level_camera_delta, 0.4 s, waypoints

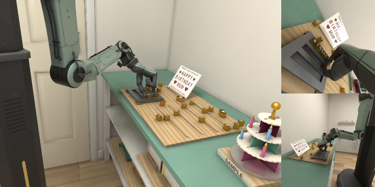R 67 406 1001, 19 91 -37, 94 -6 34, 9, tips 20 37 148, 21 74 150, 8 55 75, -14 51 68. Base. Camera 452, 2 38 93, 100 -6 0

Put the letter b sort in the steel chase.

R499500500500500500503t500498500i500502500m500500500r500499500 B500500500
